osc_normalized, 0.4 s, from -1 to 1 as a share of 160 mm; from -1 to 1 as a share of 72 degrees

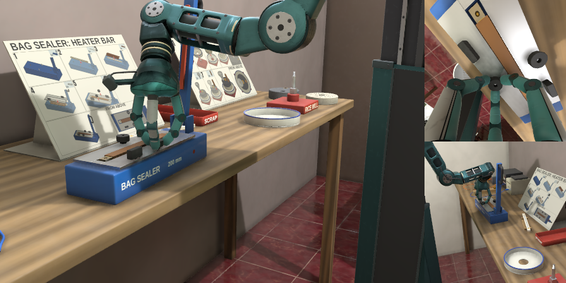R 370 -238 82, 1 0 -100, -47 -88 0, 22, tips 0 -19 151, 17 10 151, -16 9 151. Base. Camera 676 640 326, -42 -87 -26, -90 44 0

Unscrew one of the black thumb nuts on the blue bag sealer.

[-0.003, -0.004, 0.003, 0.004, -0.004, -0.483, 0.65, 0.000, -0.012, 0.002, 0.019, 0.007, -0.004, -0.019, 0.013, -0.004, 0.000, 0.000, 0.000]
